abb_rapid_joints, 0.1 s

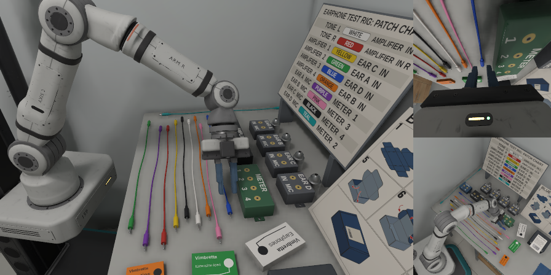R joints -6 25 100 -42 58 -75, 615 -70 847, 14 -56 -82, 97 25 -1, 20. Torso joints 293. Camera 640 -533 1281, -14 84 -53, 99 15 -1
MoveAbsJ [-6.0,24.7,100.3,-42.4,57.7,-74.7], vmax, fine, tool0;
g_MoveTo 20.5;
Set_torso [292.7];

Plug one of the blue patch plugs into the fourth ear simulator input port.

MoveAbsJ [-4.4,26.4,101.5,-44.1,54.6,-73.3], vmax, fine, tool0;
